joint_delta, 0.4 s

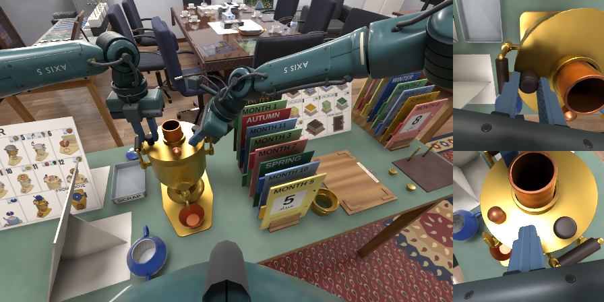R joints 109 9 -126 81 -33 31 131, 513 85 250, 6 61 -79, 100 -8 2, 0. L joints 98 40 -99 88 -84 86 -129, 518 202 262, 1 -1 -100, 7 -100 1, 23. Torso joints 479. Base. Head 0 45. Camera 110 0 610, 71 0 -70, 0 -100 0

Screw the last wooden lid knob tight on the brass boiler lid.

R496496498492500507499500 L500501500503500500512494 B500500500 E501500
